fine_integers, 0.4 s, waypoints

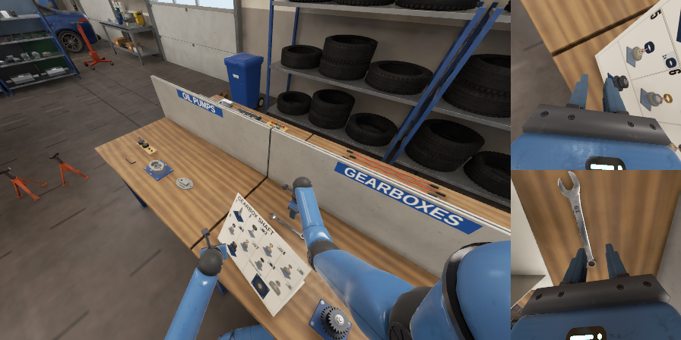R 591 -294 106, 0 0 -100, 66 -75 0, 36. L 463 100 138, 57 3 -82, 6 -100 0, 30. Base. Camera 111 -13 947, 69 -11 -71, -16 -99 0
59057,-29408,10587,29386,11096,-45,3630,46308,10050,13813,-29806,-881,-9406,2964,0,0,0

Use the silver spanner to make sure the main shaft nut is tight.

done
